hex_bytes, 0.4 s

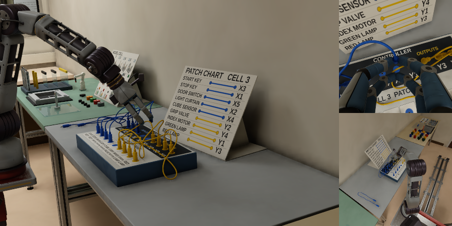R -109 379 1515, 54 84 11, 19 1 -98, 7, tips 18 -10 147, 18 13 147, -18 6 145, -18 -6 145. Base. Camera 510, -1 23 97, 100 6 0

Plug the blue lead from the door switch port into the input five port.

7618128F1800800800FFF80C7DB8188008568318008568248007AA824800800800
